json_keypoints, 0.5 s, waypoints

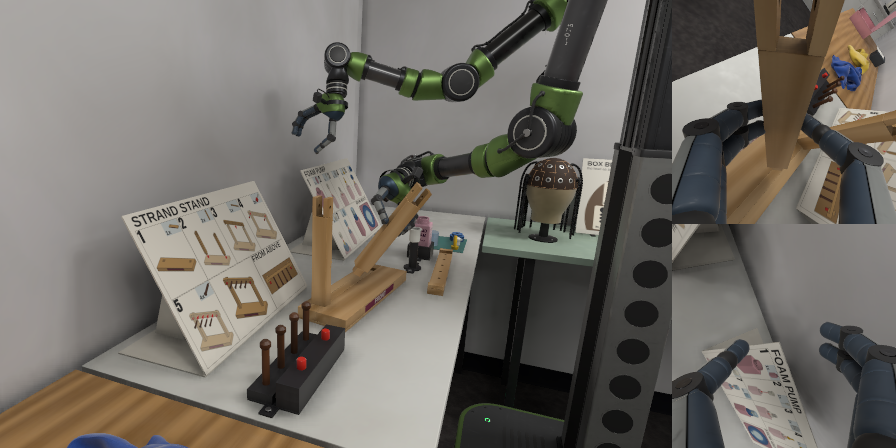R 733 23 360, 55 16 -82, 83 -23 51, 70, tips 0 -44 145, 12 43 147, -12 43 147. L 421 237 198, -19 81 -56, 71 50 49, 30, tips 0 23 145, 12 -24 147, -12 -24 147. Base. Camera 210 1177 442, 34 -91 -25, -93 -36 3
{"right": {"points": [667.0, 3.7, 458.6, 695.0, 33.2, 337.0, 770.2, 12.5, 383.0], "thumb": [0.0, -44.2, 145.5], "index": [11.5, 43.3, 146.6], "middle": [-11.5, 43.3, 146.6]}, "left": {"points": [443.2, 140.0, 265.0, 438.6, 249.5, 210.1, 403.2, 224.5, 185.7], "thumb": [0.0, 22.7, 144.8], "index": [11.5, -24.0, 146.7], "middle": [-11.5, -24.2, 146.6]}, "base": [0.0, 0.0, 0.000]}

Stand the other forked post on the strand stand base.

{"right": {"points": [667.0, 3.5, 458.5, 694.9, 33.1, 336.8, 770.3, 12.3, 383.0], "thumb": [0.0, -44.5, 145.5], "index": [11.5, 43.7, 146.6], "middle": [-11.5, 43.7, 146.6]}, "left": {"points": [479.9, 17.5, 250.7, 506.3, 125.7, 202.9, 471.7, 126.9, 199.1], "thumb": [0.0, -1.6, 135.5], "index": [11.5, -2.3, 138.8], "middle": [-11.5, -2.5, 138.8]}, "base": [0.1, -0.2, 0.000]}
